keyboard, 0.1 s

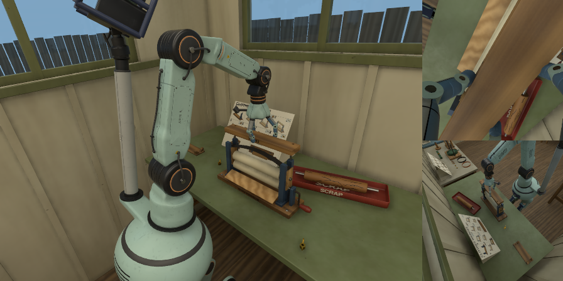R 162 450 900, 1 100 -1, 74 0 67, 92, tips 0 -33 150, 54 36 146, -54 36 147. Base. Camera 740, -4 45 89, 100 8 0

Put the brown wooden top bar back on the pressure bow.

> f1 x15
